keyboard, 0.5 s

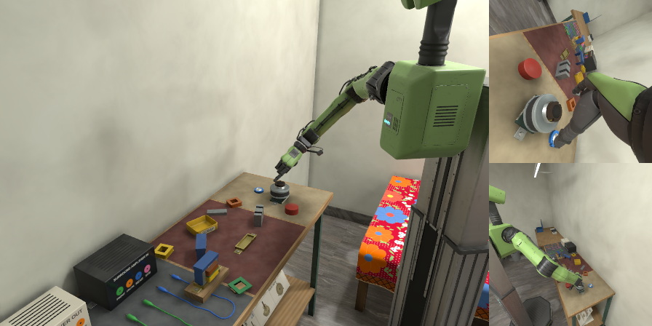R 156 695 1463, -46 86 22, -51 -5 -86, 70, tips 15 -11 123, 15 104 124, 6 44 75, -10 40 66. Camera 816, 0 40 92, 100 1 0

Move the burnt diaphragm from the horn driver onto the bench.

> f36 s1 i7 e8 j5 x38 thumb 0 25 0 index 1 -23 1
